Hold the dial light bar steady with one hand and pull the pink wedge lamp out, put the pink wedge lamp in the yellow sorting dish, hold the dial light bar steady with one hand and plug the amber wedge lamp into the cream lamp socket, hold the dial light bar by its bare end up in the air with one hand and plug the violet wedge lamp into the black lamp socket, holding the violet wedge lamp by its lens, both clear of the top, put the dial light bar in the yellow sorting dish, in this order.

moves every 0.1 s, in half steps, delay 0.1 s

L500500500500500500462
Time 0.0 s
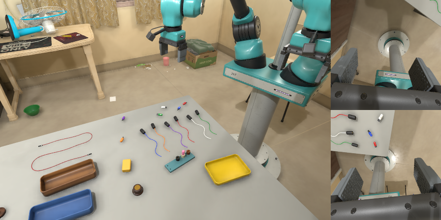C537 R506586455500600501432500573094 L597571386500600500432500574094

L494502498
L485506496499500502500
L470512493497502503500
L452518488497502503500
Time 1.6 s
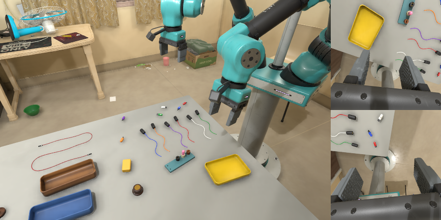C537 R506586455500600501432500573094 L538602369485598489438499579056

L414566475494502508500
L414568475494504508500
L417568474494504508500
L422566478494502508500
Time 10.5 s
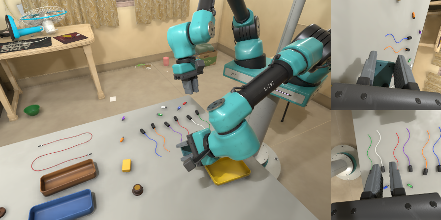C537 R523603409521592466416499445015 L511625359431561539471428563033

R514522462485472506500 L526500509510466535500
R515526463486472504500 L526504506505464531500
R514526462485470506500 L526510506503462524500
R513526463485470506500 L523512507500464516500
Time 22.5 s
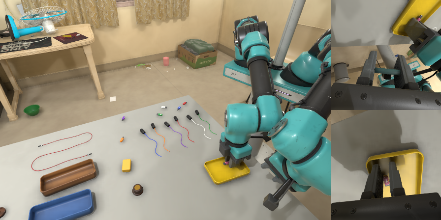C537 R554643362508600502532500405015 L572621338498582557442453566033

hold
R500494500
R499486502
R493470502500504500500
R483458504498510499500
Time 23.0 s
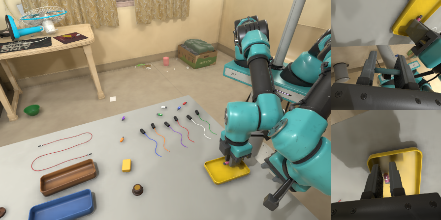C537 R554641362508600502532500405015 L573621338498582557442453566033

R457452511495524493500
R430454517491542489500
R403462525488560487500
R388472531484572484500
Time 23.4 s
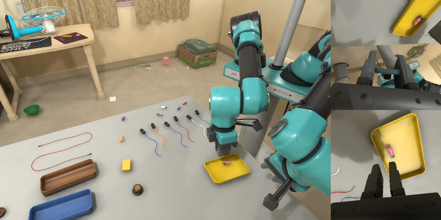C537 R542631365513599494507493400015 L572621338498582557442453566033

R375480533483578483500
R374482532483580483500
R372488533483580483500
R369494534483582483500
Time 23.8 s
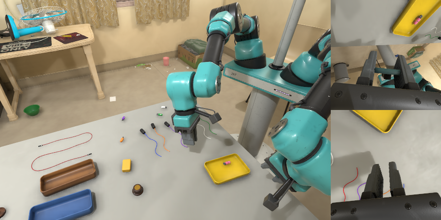C537 R515626372516595473448485416015 L573621338498582557442453566033

R369502534483582483500
R369506534482582484500
R368512535482584484500
R372518533483582483500
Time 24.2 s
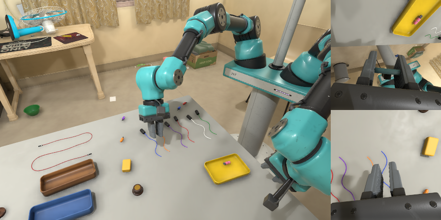C537 R486627379504589454407486465015 L572621338498582557442453566033

R374526532483580483500
R383530530483574486500
R411534522488556490500
R440534515492538494500
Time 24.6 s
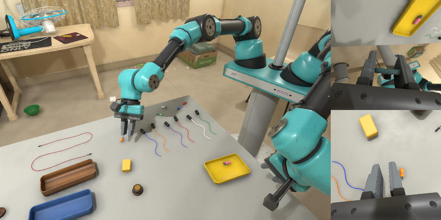C537 R460632386485583446403498523015 L572621338498582557442453566033

R469530505494520498500
R489522501
hold
hold
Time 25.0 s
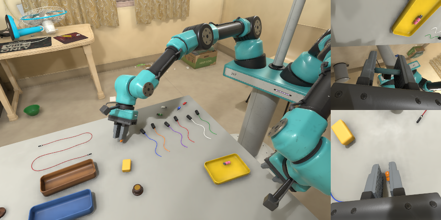C537 R454638387480582446406501535015 L572621338498582557442453566033

hold
hold
hold
R498504499502502501500
R497508497503504500500
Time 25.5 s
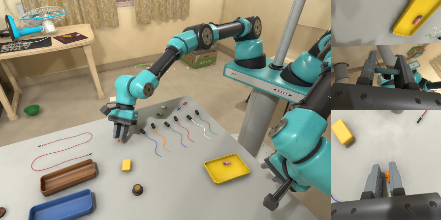C537 R454638387480582446406500535015 L572621338498582557442453566033

R498510496
R498510499500502500500
R500510500
R500508500
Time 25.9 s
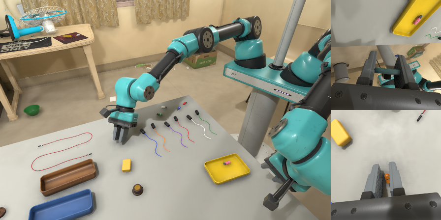C537 R454640387479582447407500537015 L573621338498582557442453566033

R500510500
R500510500
R500508500
R500500500
hold
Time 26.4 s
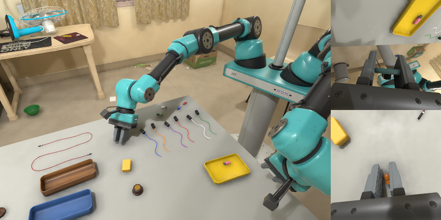C537 R454642387479582447407500537015 L573621338498582557442453566033

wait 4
R500500500500500500485
hold
hold
hold
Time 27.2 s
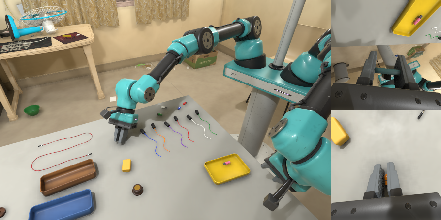C537 R454642387479582447407500537009 L573621338498582557442453566033

hold
hold
R500494500
R499486502500498500500
R504476511500492500500
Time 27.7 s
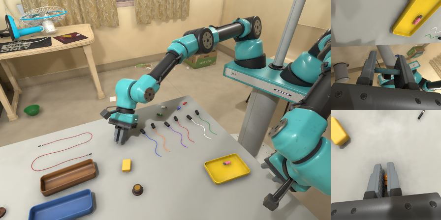C537 R454641387479582447407500537009 L572621338498582557442453566033

R511472527500484500500
R520474551500470500500
R527480570500456500500
R531494584500446500500
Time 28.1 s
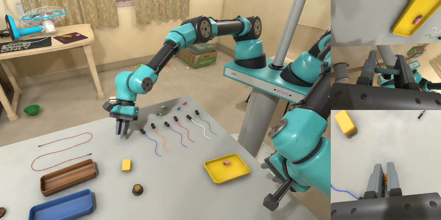C537 R456636393486582445403500525009 L573621338498582557442453566033

R535506592500442497500
R529518574500452497500
R520522551501466498500
R512522526501482498500
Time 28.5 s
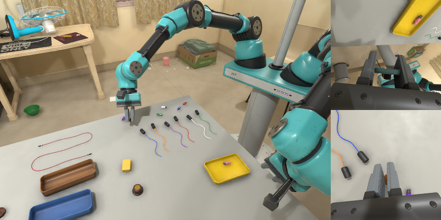C537 R463636411507582443401500487009 L572621338498582557442453566033

R505514510
R500510503500498500500
hold
hold
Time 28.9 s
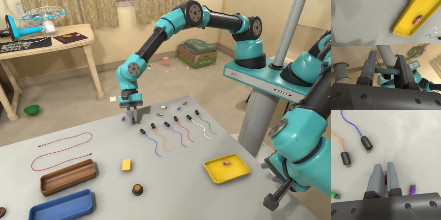C537 R464640414513582444402500478009 L573621338498582557442453566033

hold
R500502500
R500506500
R500508500
R500510500
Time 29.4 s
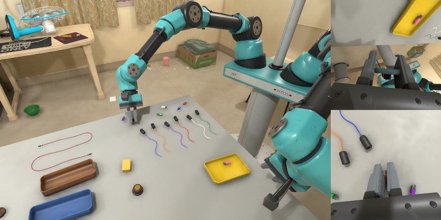C537 R464641414513582444402500478009 L572621338498582557442453566033

R500510500
R500510500
R500500500
hold
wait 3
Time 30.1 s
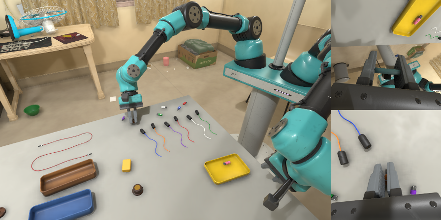C537 R464641414513582444402500478009 L572621338498582557442453566033

hold
R500500500500500500510
R500500500500500500506
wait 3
R500498500
R500494500507500501500
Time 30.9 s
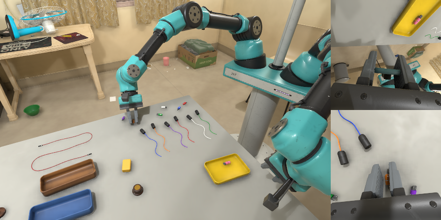C537 R464641414513582444402500478015 L573621338498582557442453566033

R501490498520500504500
R501492496535500508500
R501496496551500511500
R501498496555500512500
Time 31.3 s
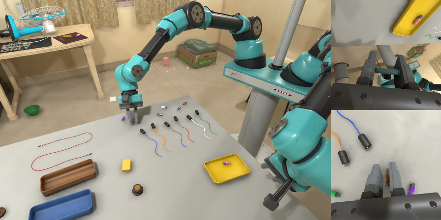C537 R464640414510589456402500478015 L573621338498582557442453566033

R501498496548502512500
R501502498535502508500
R500502500517500504500
hold
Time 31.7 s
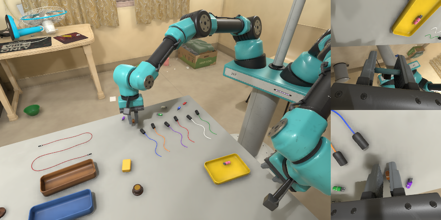C537 R464640414503599489402500479015 L572621338498582557442453566033

hold
R496504502500502500492
R492508504
R493512502
